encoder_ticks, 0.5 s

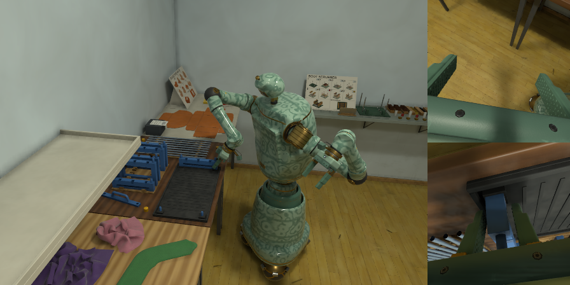R joints 127 -1 -125 120 -131 91 -56, 443 -56 42, 45 -27 -85, 51 86 -1, 36. L joints 142 135 -70 130 151 -130 31, 244 525 257, 63 0 -78, -19 -97 -15, 110. Torso joints 204. Base. Camera 1055 1424 1004, -34 -82 -46, -93 37 2
3497,2041,627,3419,555,3084,1416,36,3663,3583,1253,3527,3765,563,2396,110,204,0,0,2048

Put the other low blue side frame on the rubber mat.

3524,2037,656,3436,582,3103,1410,36,3663,3583,1254,3527,3766,563,2396,110,204,0,0,2048
